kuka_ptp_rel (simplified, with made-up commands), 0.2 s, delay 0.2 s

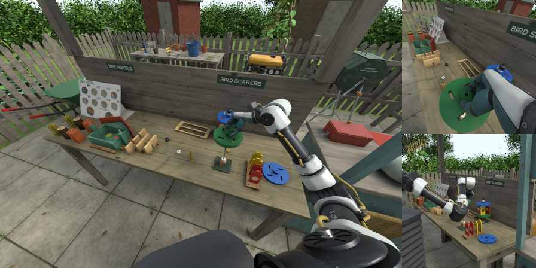R joints 19 51 117 69 -77 34, 488 -299 265, -1 49 -87, 100 4 1, 13, tips 17 27 124, 17 65 125, 7 45 63, -10 43 56, -22 41 51. Torso joints 381. Base. Camera 80 -30 689, 70 -22 -68, -30 -95 0

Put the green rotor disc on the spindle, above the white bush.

PTP_REL {A1 -0.13, A2 -0.07, A3 -0.08, A4 -0.08, A5 0.11, A6 -0.14}
GRIP(0.0)
